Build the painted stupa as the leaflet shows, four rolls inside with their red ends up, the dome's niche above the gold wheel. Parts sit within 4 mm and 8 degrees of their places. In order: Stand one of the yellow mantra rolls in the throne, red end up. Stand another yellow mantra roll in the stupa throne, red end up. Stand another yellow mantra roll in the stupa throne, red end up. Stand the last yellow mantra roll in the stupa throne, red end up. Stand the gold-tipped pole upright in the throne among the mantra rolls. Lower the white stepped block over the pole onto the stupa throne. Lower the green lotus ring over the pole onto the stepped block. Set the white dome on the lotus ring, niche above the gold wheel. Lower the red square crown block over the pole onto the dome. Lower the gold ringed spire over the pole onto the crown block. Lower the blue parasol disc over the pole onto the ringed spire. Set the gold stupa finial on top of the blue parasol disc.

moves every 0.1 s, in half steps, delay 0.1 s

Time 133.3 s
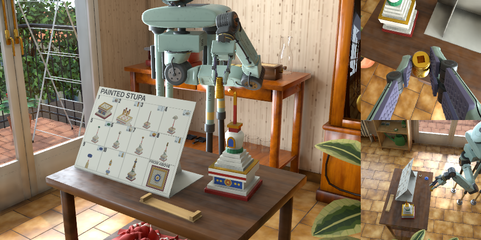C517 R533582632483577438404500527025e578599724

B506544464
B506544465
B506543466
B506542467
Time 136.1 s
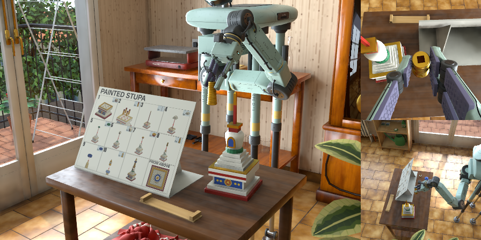C517 R526576593460577450422500562025e596595666

R550448428498500500500
R550448428
R547448432
R540456443
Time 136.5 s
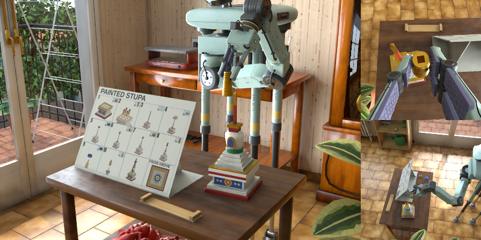C517 R537565577460577451422499563025e590583663

R532466454
R518480472498500500500
hold
hold
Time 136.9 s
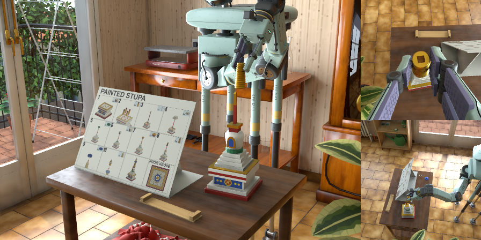C517 R544558567459577451422499563025e583574661

hold
R491500491498498500500
R483500480
R481500477500498500500
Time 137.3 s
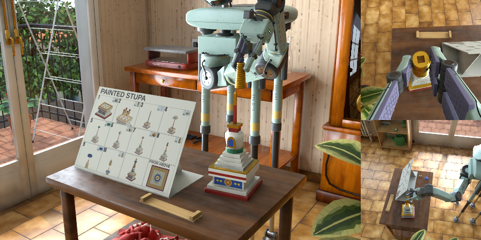C517 R543558567460576450422500562025e583574661

R484502484500496502500
R491506491
R496510497
R500512500
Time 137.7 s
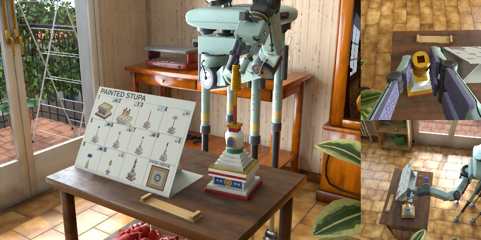C517 R540559563461576449421500561025e579573660

R500514500
R500510500
hold
hold
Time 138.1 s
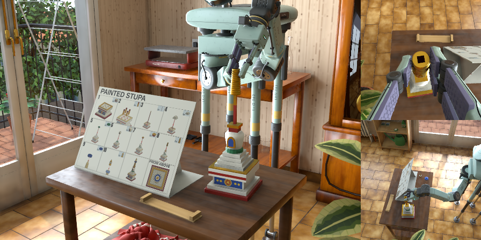C517 R539562563460576449421500561025e581575660

hold
hold
R500518500
R500540500
R502560500e522558499
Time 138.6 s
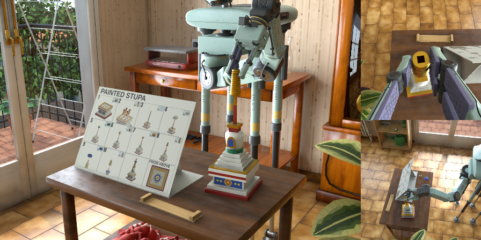C517 R539563563461576449421500561025e581576660

R500570500e522562499
R500574500
R500566500
R500546502
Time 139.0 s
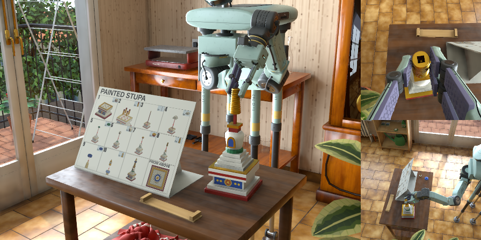C517 R540578562461576448420500560025e587589660

R500526502
hold
R500502500
hold
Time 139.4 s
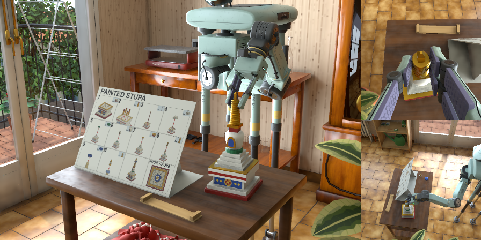C517 R539585563460576448421500561025e589594661

R500502500
R500502500500500500537
hold
hold
R500500500
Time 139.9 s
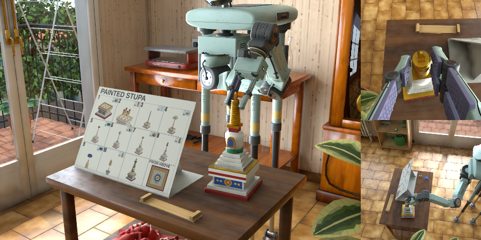C517 R539585563460576448421500561032e589594661

hold
hold
hold
hold
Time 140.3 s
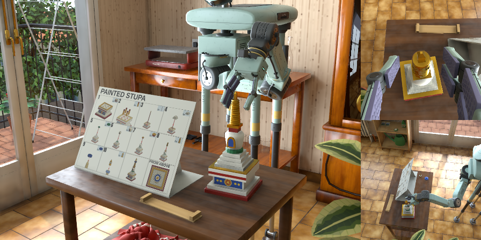C517 R539585563460576449421500561062e589594661

R502496502
R509472511
R513450526
R501460555504494499500
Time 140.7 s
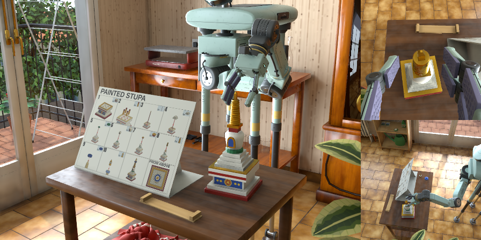C517 R541581564460576449421500561062e589593661

R481488578506488497500
R467516584508484497500
R456536585510484497500
R451546582510486497500e515530510
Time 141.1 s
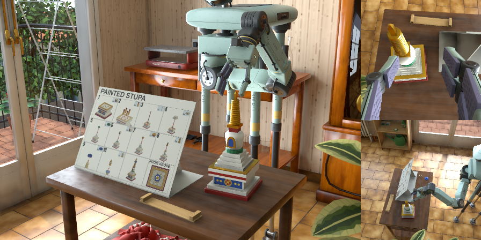C517 R536580581467579448415499553062e595592665

R447550582508486497500e511526508
R445550579508488497500e520504517
R443548577508490499500e516494514
R441550579508492499500e505500505
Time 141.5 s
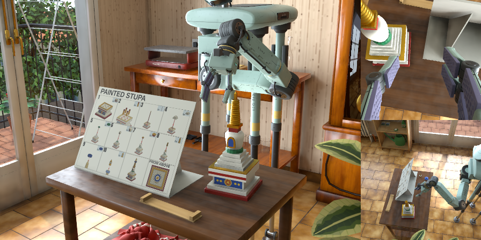C517 R524590598474582449410498544062e598596669

R439552577508492499500e491506493
R438552572508492499500e493488495
R436552572508492499500e492468497
R440552571508490499500
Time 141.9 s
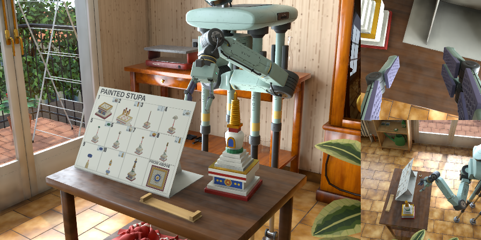C517 R511601614478585452407497537062e599595669

R436554572508490499500
R437552566506492499500
R437552566506492499500
R435554566508492499500
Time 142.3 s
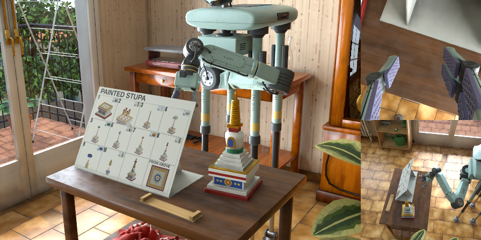C517 R497613629482587454405496530062e593592665

R435556564508492499500
R433554562508490499500e436466467
R431556561508490499500e430460468
R433554562508492499500
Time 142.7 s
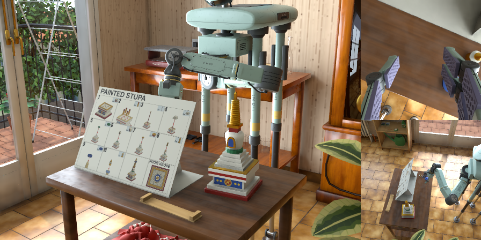C517 R482625642487589457403496523062e580588656

R435554560508492501500
R443546551506492501500
R456536541504494501500
R475520523
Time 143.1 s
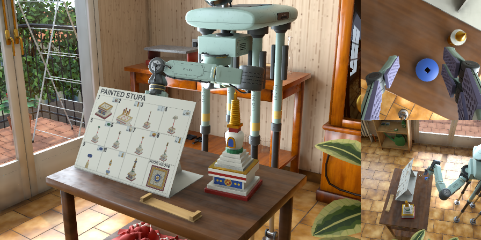C517 R469636654489591461401495516062e563585649

R493506507502500500500
R500500500502500500500
hold
R500504500
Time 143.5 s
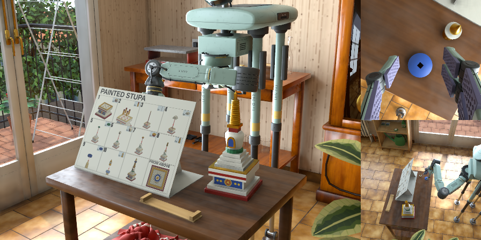C517 R467638656490592462401495515062e558586648

R500524500
R502546500
R502548500
R500534500
